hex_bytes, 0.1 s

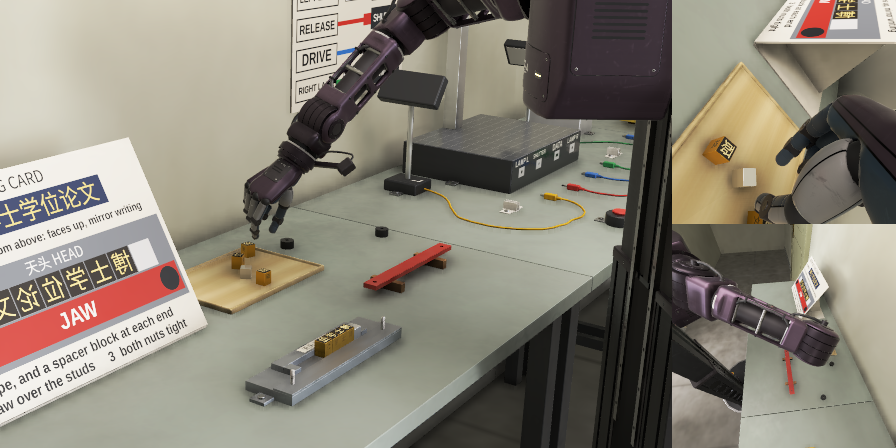R -101 561 1677, -19 97 17, -66 0 -75, 15, tips 12 20 104, 13 59 105, 5 36 62, -8 34 55, -18 32 50. Base. Camera 1448, 1 31 95, 100 -3 0

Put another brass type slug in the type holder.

70D77B88481F7BD86BD08800800800800800800800800800800800800800800800800800800
